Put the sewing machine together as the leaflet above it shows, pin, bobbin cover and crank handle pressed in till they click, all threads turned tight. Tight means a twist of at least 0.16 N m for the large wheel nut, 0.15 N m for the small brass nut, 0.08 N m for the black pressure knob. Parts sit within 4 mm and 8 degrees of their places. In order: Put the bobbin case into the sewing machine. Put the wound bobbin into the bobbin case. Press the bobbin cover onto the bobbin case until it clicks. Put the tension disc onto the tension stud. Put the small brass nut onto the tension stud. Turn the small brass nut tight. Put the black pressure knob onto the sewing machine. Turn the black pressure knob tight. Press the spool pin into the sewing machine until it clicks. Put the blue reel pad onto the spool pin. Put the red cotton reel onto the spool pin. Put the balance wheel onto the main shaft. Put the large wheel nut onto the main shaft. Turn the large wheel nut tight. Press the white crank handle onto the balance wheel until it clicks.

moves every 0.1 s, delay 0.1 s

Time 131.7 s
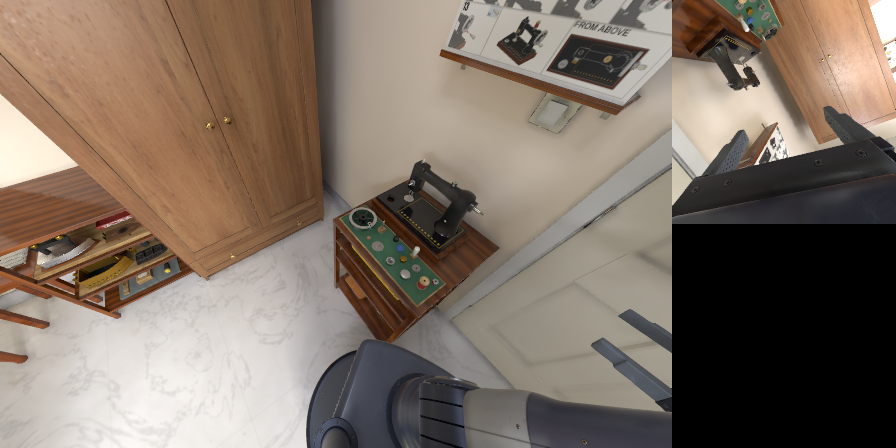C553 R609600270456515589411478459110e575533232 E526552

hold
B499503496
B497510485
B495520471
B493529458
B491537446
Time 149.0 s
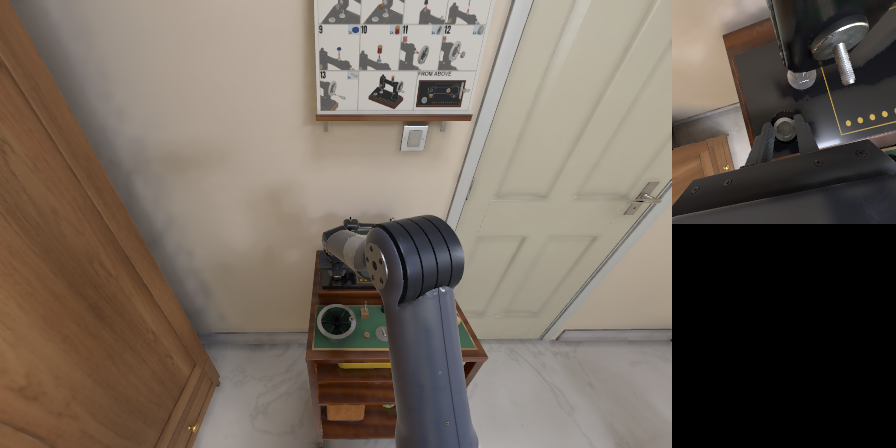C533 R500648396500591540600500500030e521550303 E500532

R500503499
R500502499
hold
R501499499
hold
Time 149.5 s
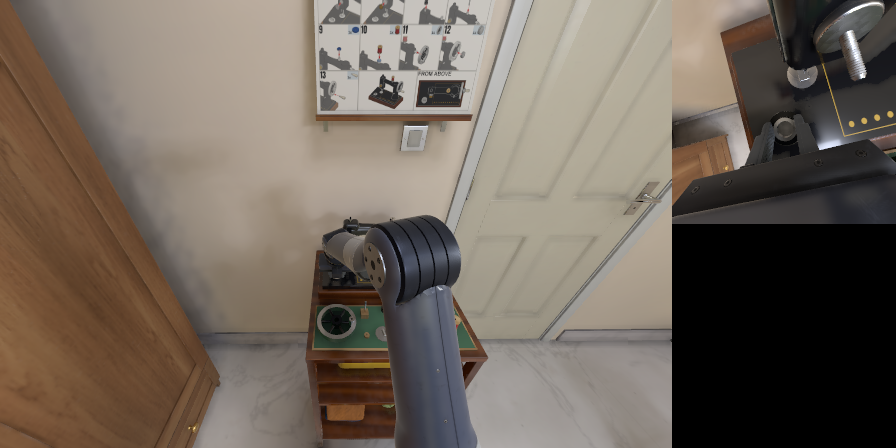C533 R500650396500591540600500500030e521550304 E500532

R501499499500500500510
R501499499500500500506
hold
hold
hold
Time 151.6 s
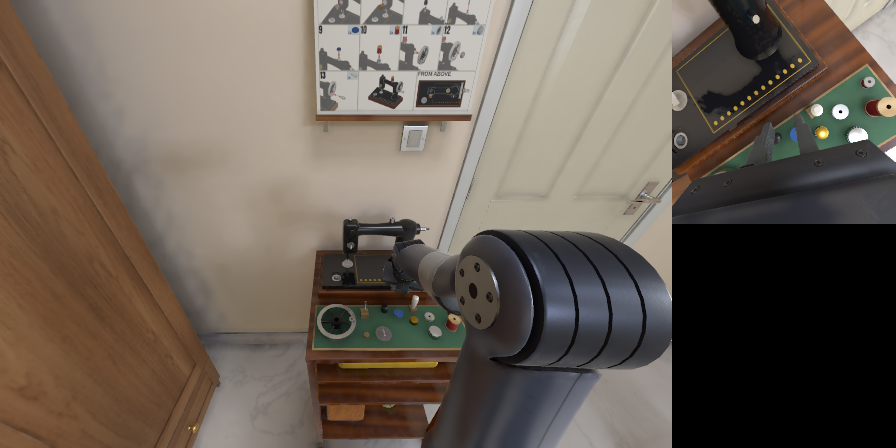C533 R556641370516591539593500462030e539538279 E500532

R556504494501512499500
R556503494500512499500
R555503494500512499500
R549507495501510499500
R543512496501508499500
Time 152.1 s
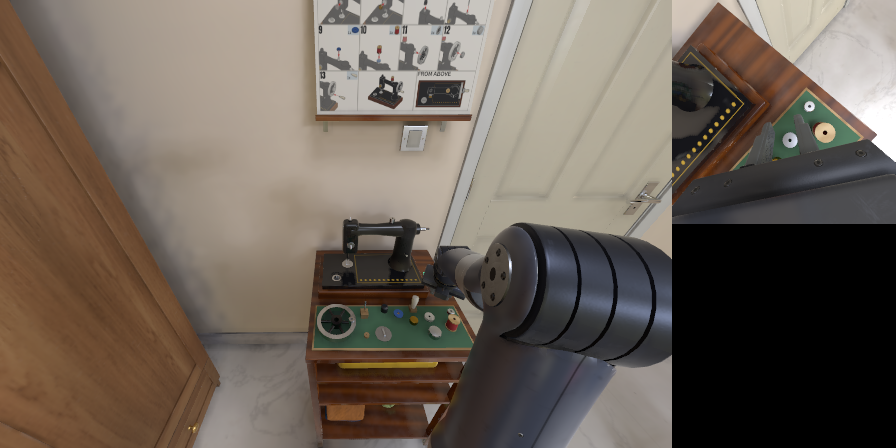C533 R585644367524590536583500444030e546540282 E500532

R530520497500506499500
R518525498500504499500
R508524499
R503519499
R500510499
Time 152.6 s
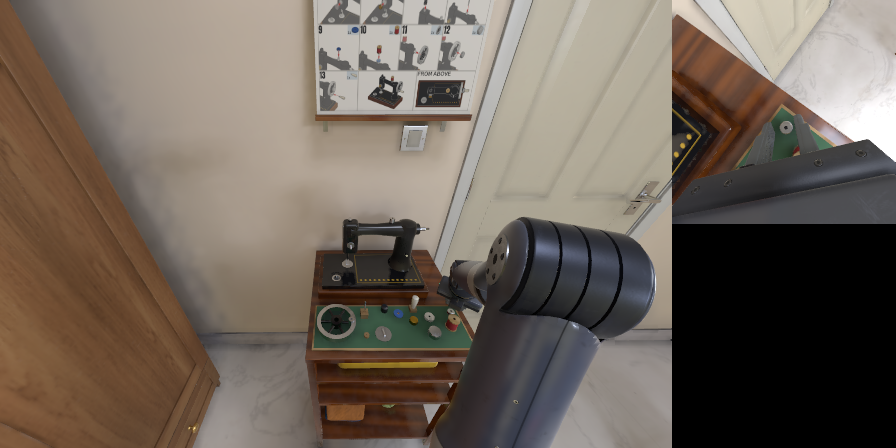C533 R594655365527590534579500439030e552543290 E500532

R500503500
hold
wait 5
R499500500
hold
hold
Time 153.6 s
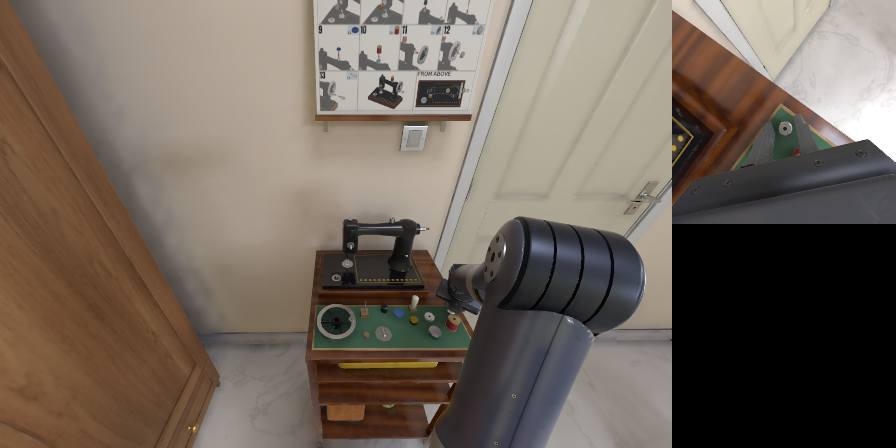C533 R594656366527590535579500439030e552544291 E500532

R500499499
R500500499
R499505500
R498510501500499501500
R499510500
R500508500
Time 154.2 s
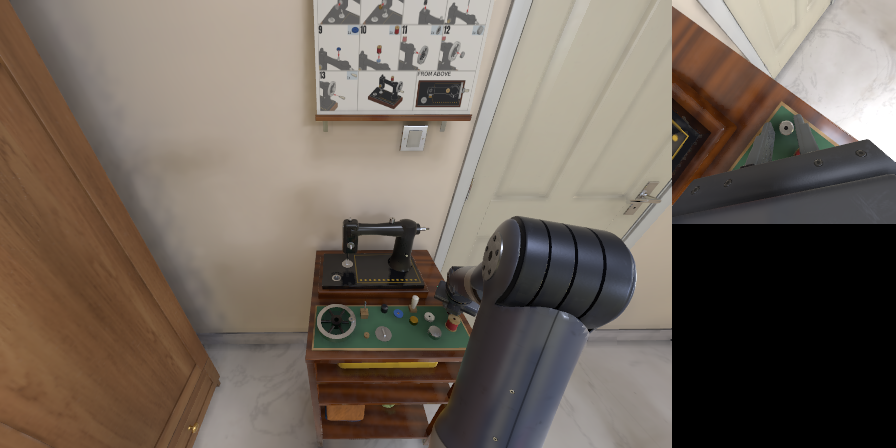C533 R593660366526590535580500439030e553545293 E500532

hold
hold
R500500499
R500500499500500500484
hold
hold
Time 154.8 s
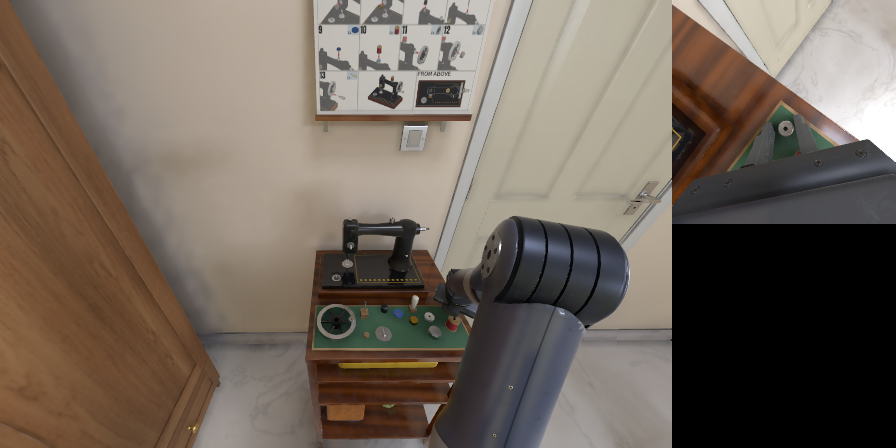C533 R593661366526590535579500439022e553545294 E500532

hold
hold
R500500500500500500493
R500500500500500500504
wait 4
R500487499
R498473500
R492462502500498500500
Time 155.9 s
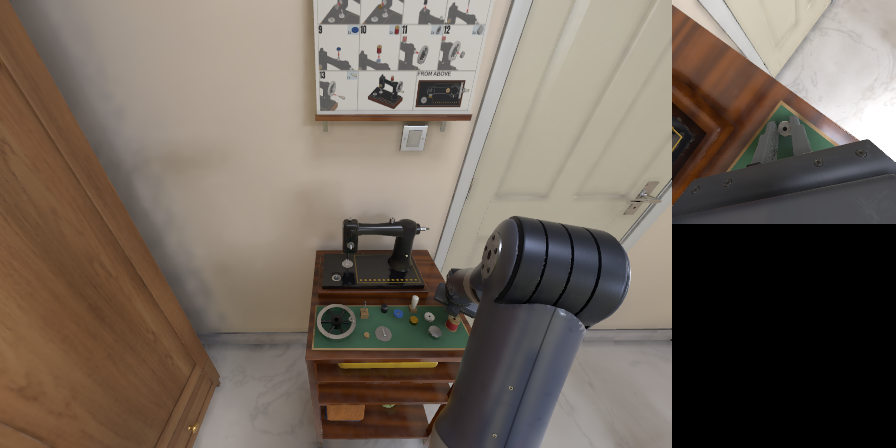C533 R593657366526590535580500439019e551543290 E500532

R484459504500496500500
R471465508500494500500
R458474513500491500500
R450487516500489500500
R447497517500488500500
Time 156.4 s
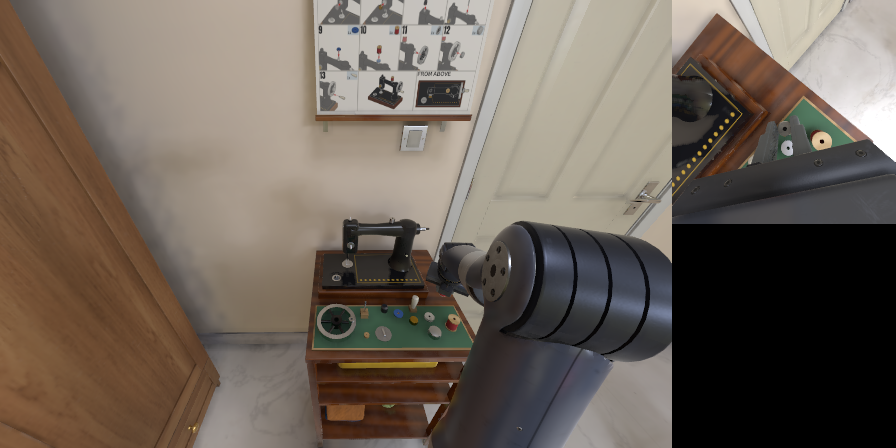C533 R578640371523590537586500449019e543539282 E500532

R445501517500488500500
R446502517500488501500
R445503517501488501500
R445503516501488501500
R446503516500488501500
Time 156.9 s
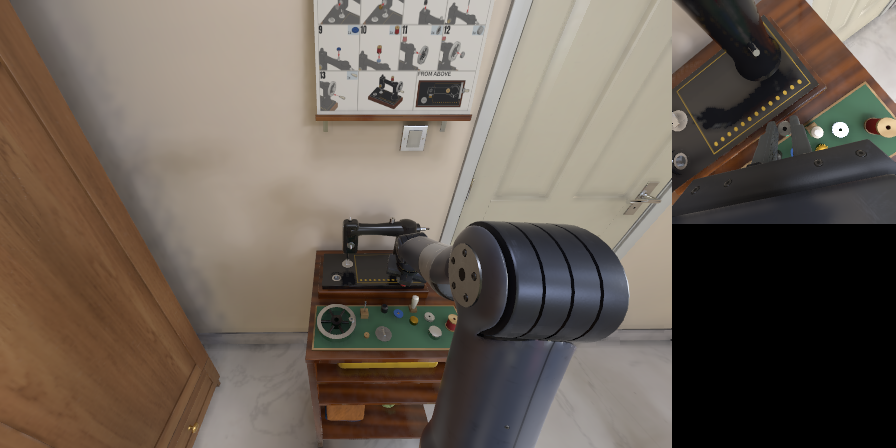C533 R549641380514590542595499469019e536540286 E500532

R446503517500488501500
R446503516500489500500
R448502515500490500500
R451502515500491501500
R457502513500492501500
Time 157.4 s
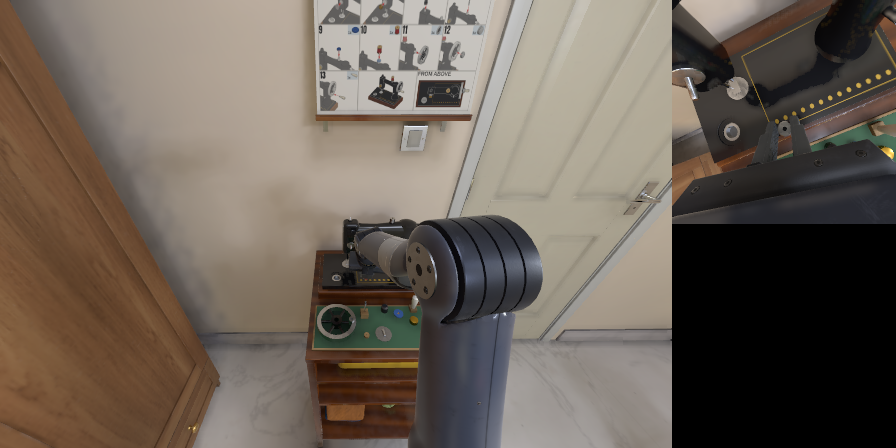C533 R520642390506590543599499489019e528544294 E500532

R463501511501493501500
R469500509501495501500
R475500507500496500500
R481501505500497500500
R490500503
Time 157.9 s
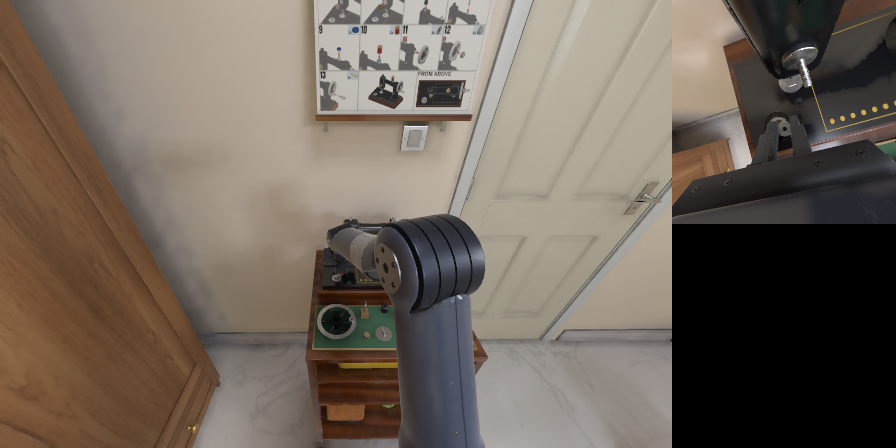C533 R502643395501590543600499499019e522548299 E500532

hold
R501499499500499500500
hold
hold
hold
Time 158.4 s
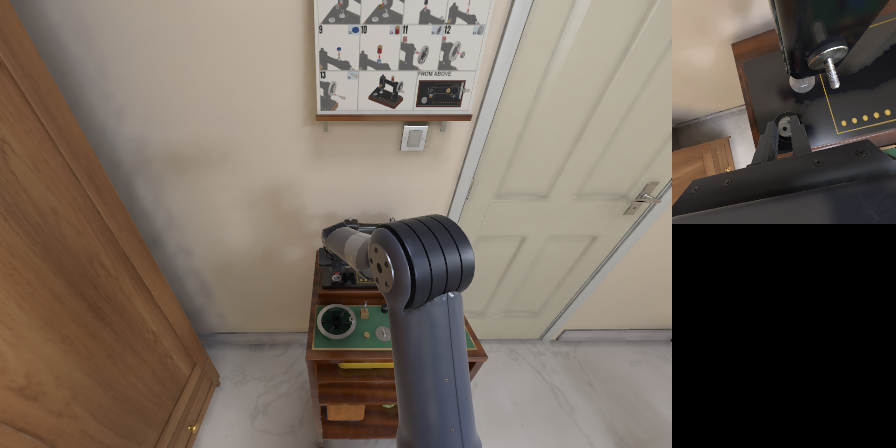C533 R500643396500590544600500500019e522548300 E500532

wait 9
R501507499
R502513499500500501500
R501513499
R501509499
R500507499
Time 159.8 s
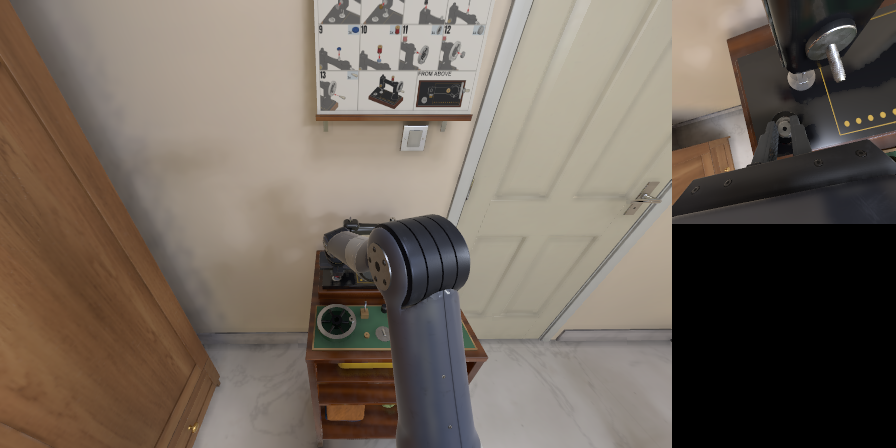C533 R500648395499590544600501500019e522549302 E500532

R501505499
R501504500
R501504500
hold
hold
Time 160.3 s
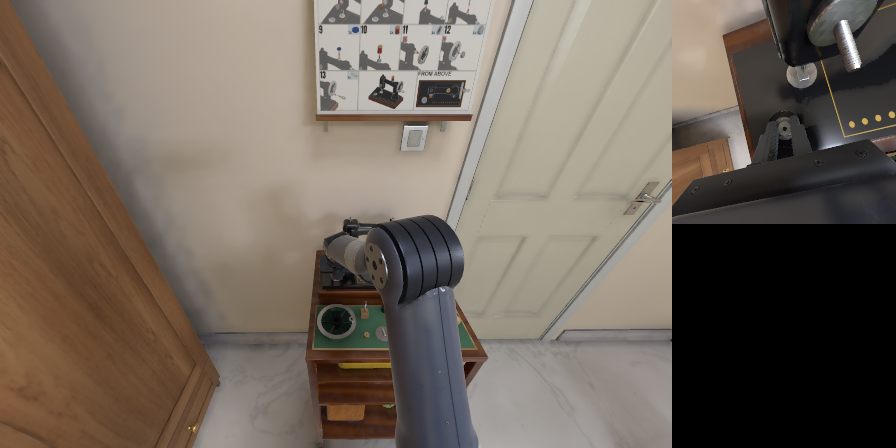C533 R500651396499590544600500500019e521550303 E500532

R500501499500500500510
R500501499500500500506
hold
hold
hold
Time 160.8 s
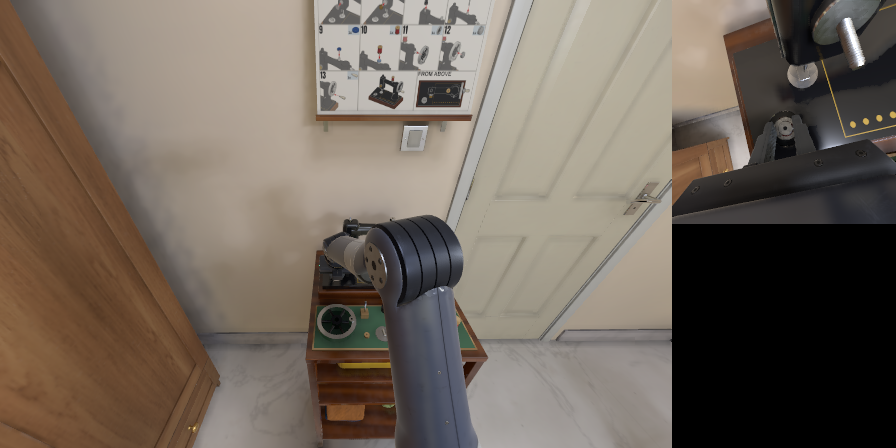C533 R500651396500590544600500501025e521550303 E500532

hold
R501490492
R501479484500500501509
R501474472
R504479462499501500500
R510485458499506500500
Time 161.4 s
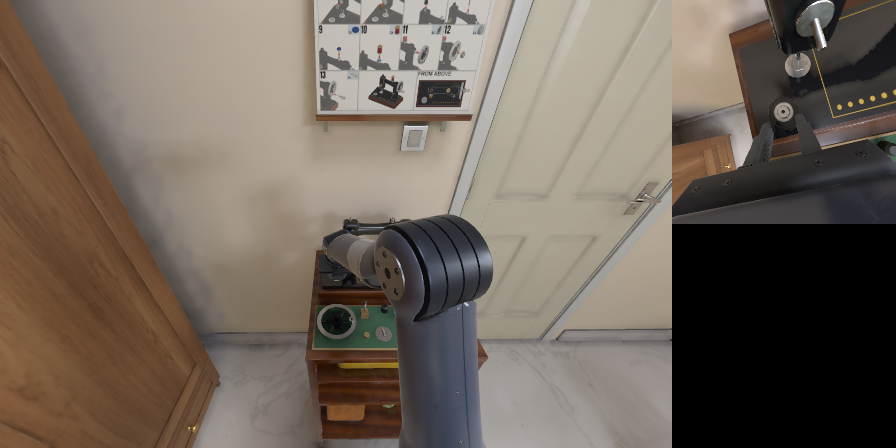C533 R501642385499590544600501500034e524543291 E500532

R516492461498512501500
R521497469496519501500
R522500476495526502500
R524503479496529502500
R527503479497530501500
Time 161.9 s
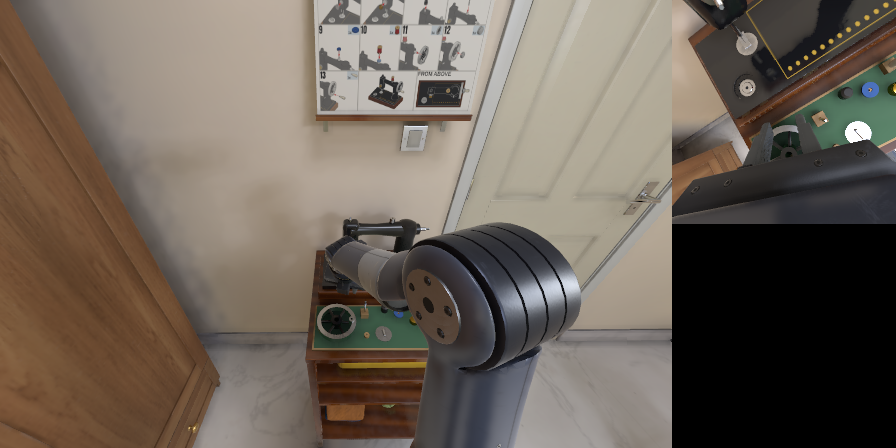C533 R511640368512592537593503462034e527539280 E500532

R528504478497530500500
R527504478498530500500
R527503479499530499500
R527503479499530499500
R524504480500529499500
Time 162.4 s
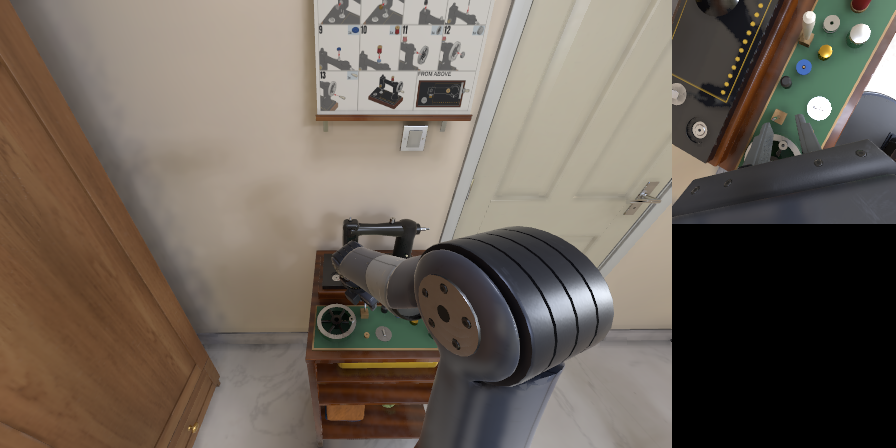C533 R525642357529593522558501419034e529538278 E500532

R522505482500529498500
R518507485500526497500
R515511488501521497500
R512518489501512499500
R510524492500505500500
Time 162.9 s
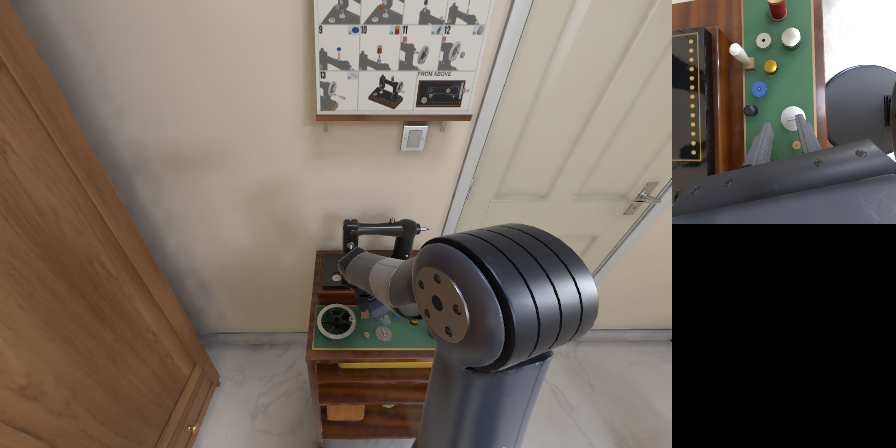C533 R534648349539592508520500402034e529539281 E500532

R506524495500502500500
R502519498
R500510500
hold
R500500499
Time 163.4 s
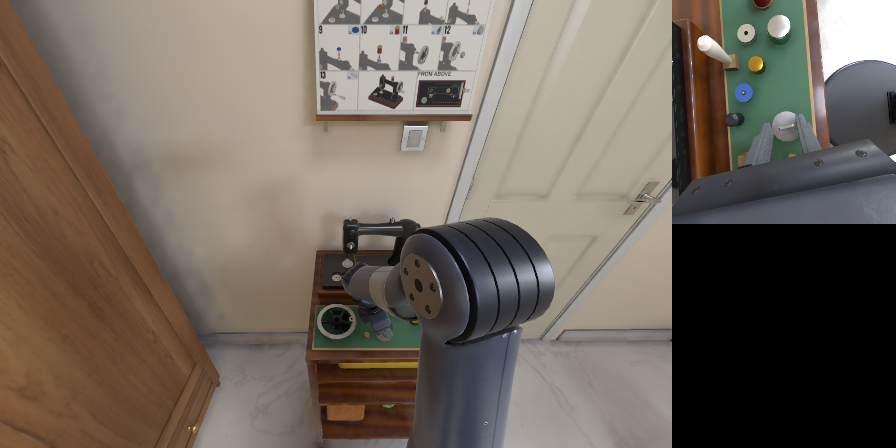C533 R536656348539592507518500402034e528541287 E500532

hold
hold
hold
R501505500
R501511500500501500500
R501511499
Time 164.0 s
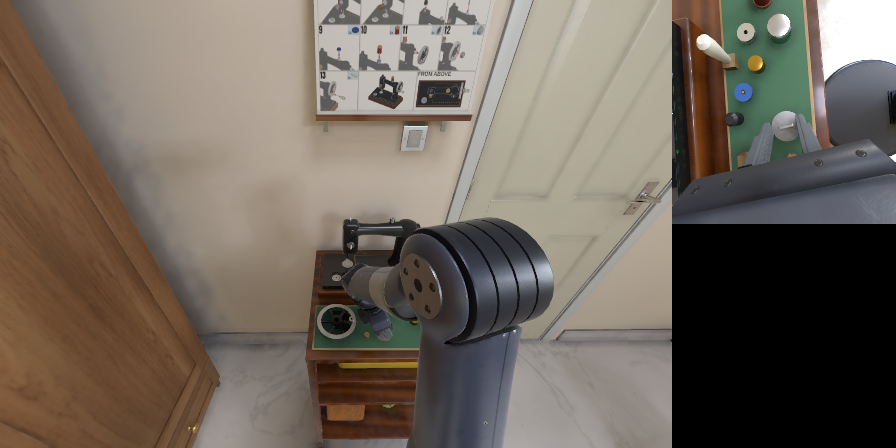C533 R536658348539592507518500402034e527542288 E500532

R501508499
R500504500
R500501500
hold
R501500499500500500481
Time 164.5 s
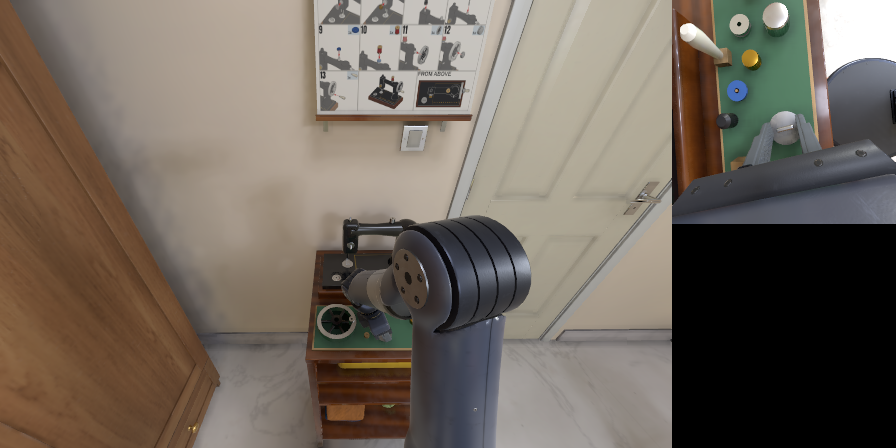C533 R536661347539592507518500402034e527542290 E500532

hold
hold
hold
hold
hold
R500487500
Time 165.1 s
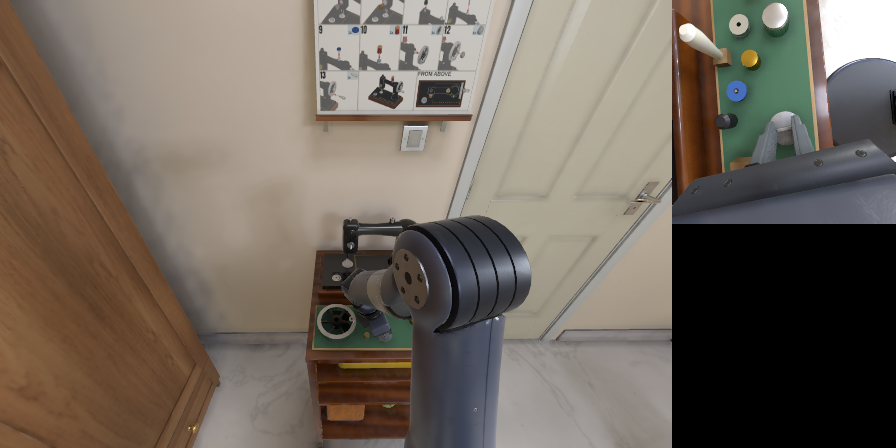C533 R536661347539592507518500402023e527542290 E500532

R499474501500500500490
R496464505500499500500
R493461510500497500500
R488466517499491501500
R485476521498484502500
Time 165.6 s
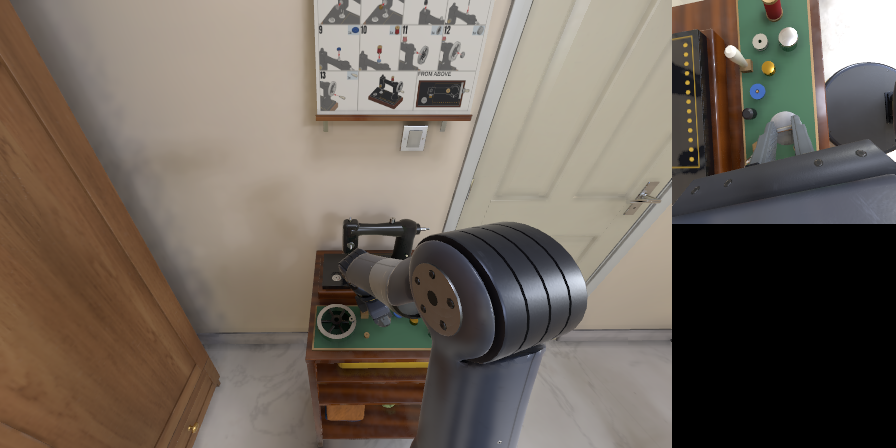C533 R532644352538592509524500403023e529539281 E500532

R484486523498478502500
R483492523499473503500
R480497527499471503500
R478499530500471502500
R476501533500471501500
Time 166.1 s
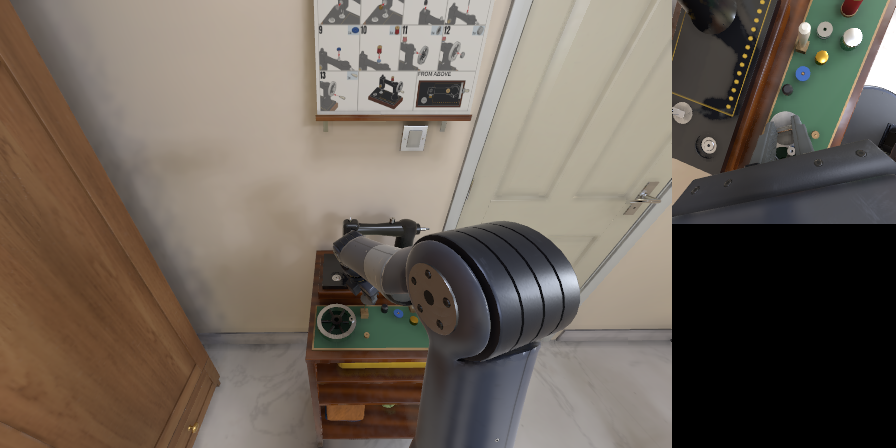C533 R522640366526594522567499426023e528540284 E500532

R475501534501471501500
R474502534501471501500
R474501533502471501500
R477501530502474500500
R479500528503477499500
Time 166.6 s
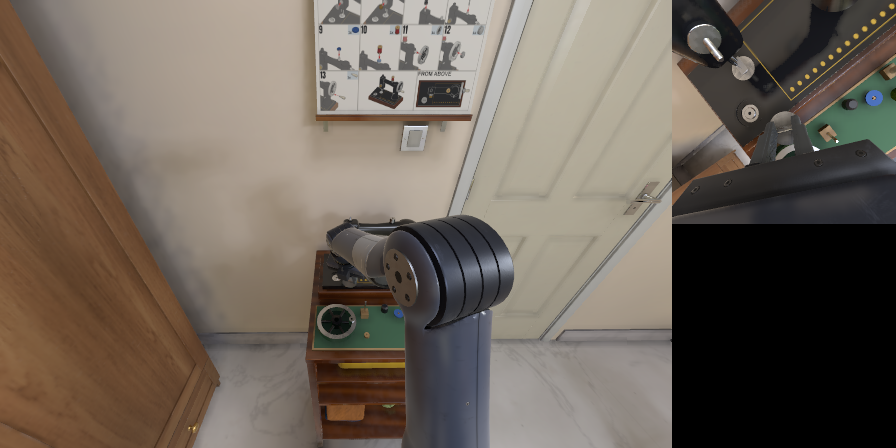C533 R509641385510594534595500469023e524544294 E500532

R482500524503480499500
R485500520503483500500
R488500516502487500500
R490500512502490500500
R494499506501494500500
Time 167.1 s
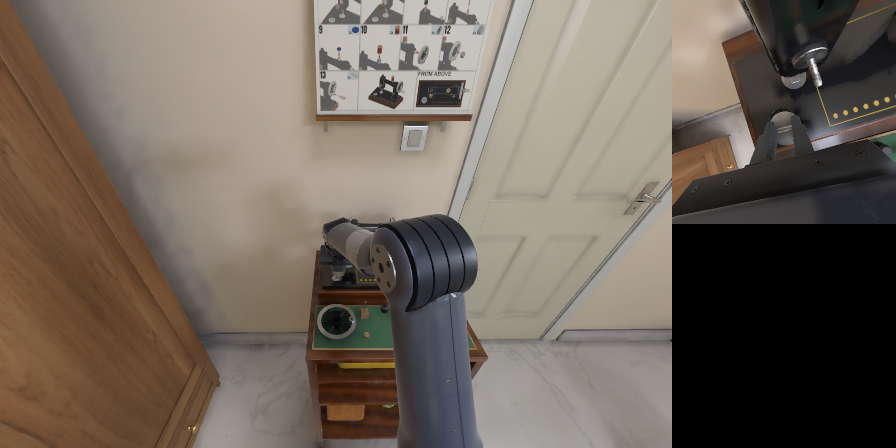C533 R501642395501592539600500498023e522548300 E500532

hold
hold
hold
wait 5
R501508500
R501516500501500501500
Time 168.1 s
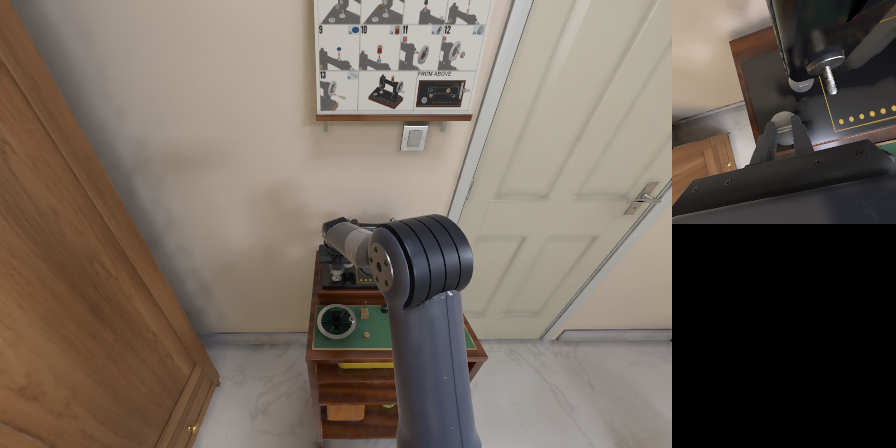C533 R500643396500592539600500500023e522549301 E500532

R501516500
R501511499
R501507499
R501505499
R501504499
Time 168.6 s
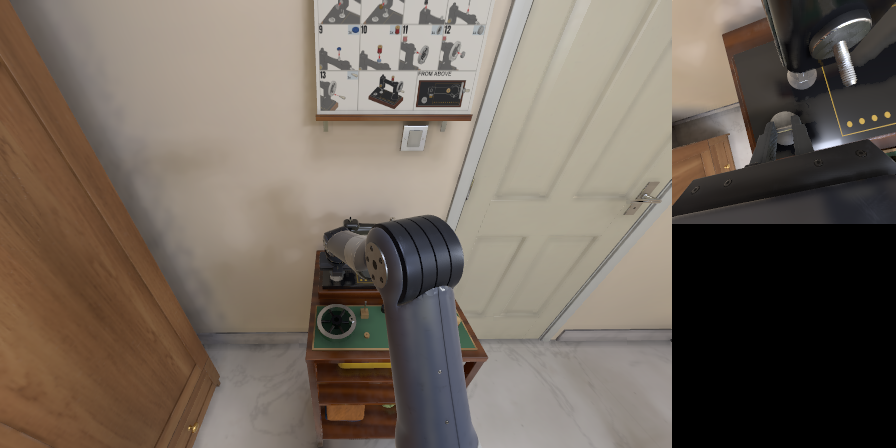C533 R500649396499592540600501500023e521550303 E500532

R501504499
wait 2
R501505499
R501507499
R501508499
R501510499
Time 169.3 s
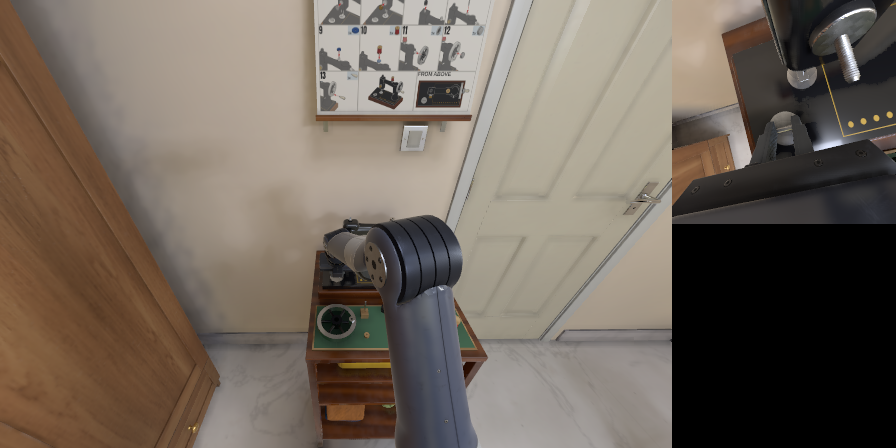C533 R500650396499591541600501500023e521550304 E500532

R501512499
R501512499
R501513499
hold
hold
R501507499
